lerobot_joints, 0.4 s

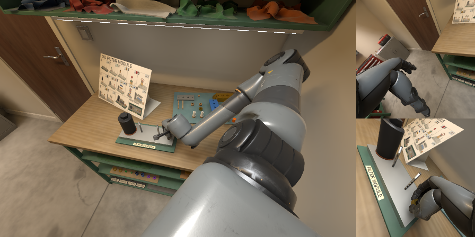R joints 24 97 -75 139 8 -60 116, 408 -321 49, 1 1 -100, 88 -47 0, 13, tips 19 32 122, 25 59 123, 6 64 123, -14 42 57. L joints 20 47 -7 128 39 -97 36, 540 274 255, 0 0 -100, -100 0 0, 96, tips 17 13 122, 29 -106 123, 6 -107 125, -18 -107 121. Torso joints 730. Base. Head -48 48. Camera 100 -57 623, 45 -50 -74, -74 -67 0
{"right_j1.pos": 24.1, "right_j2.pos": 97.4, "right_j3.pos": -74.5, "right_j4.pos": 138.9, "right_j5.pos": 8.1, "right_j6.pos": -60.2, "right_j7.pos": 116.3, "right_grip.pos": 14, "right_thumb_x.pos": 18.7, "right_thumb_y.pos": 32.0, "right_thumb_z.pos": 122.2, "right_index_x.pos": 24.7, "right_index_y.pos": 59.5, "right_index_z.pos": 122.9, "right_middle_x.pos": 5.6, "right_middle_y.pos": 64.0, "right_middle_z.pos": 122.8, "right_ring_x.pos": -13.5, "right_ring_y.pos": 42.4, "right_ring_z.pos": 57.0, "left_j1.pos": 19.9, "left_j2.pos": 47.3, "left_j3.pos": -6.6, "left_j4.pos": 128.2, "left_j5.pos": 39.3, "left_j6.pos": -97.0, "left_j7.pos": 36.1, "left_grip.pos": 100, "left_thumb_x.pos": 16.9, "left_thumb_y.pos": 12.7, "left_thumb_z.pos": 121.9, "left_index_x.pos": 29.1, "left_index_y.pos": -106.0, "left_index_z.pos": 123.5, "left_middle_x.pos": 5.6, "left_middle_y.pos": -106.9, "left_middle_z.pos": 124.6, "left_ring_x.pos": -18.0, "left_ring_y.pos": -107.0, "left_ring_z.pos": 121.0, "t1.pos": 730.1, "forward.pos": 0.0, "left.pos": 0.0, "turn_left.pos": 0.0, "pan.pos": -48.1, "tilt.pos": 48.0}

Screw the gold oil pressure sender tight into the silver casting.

{"right_j1.pos": 29.8, "right_j2.pos": 78.6, "right_j3.pos": -68.0, "right_j4.pos": 133.6, "right_j5.pos": 33.8, "right_j6.pos": -99.2, "right_j7.pos": 145.7, "right_grip.pos": 0, "right_thumb_x.pos": 21.0, "right_thumb_y.pos": 62.9, "right_thumb_z.pos": 109.3, "right_index_x.pos": 23.6, "right_index_y.pos": 47.3, "right_index_z.pos": 119.0, "right_middle_x.pos": 5.6, "right_middle_y.pos": 52.1, "right_middle_z.pos": 117.9, "right_ring_x.pos": -13.4, "right_ring_y.pos": 42.5, "right_ring_z.pos": 57.0, "left_j1.pos": 20.0, "left_j2.pos": 47.2, "left_j3.pos": -7.0, "left_j4.pos": 128.1, "left_j5.pos": 39.0, "left_j6.pos": -96.9, "left_j7.pos": 36.3, "left_grip.pos": 100, "left_thumb_x.pos": 16.9, "left_thumb_y.pos": 12.7, "left_thumb_z.pos": 121.9, "left_index_x.pos": 29.1, "left_index_y.pos": -106.0, "left_index_z.pos": 123.5, "left_middle_x.pos": 5.6, "left_middle_y.pos": -106.9, "left_middle_z.pos": 124.6, "left_ring_x.pos": -18.0, "left_ring_y.pos": -107.0, "left_ring_z.pos": 121.0, "t1.pos": 730.9, "forward.pos": 0.0, "left.pos": 0.0, "turn_left.pos": 0.0, "pan.pos": -48.0, "tilt.pos": 48.0}
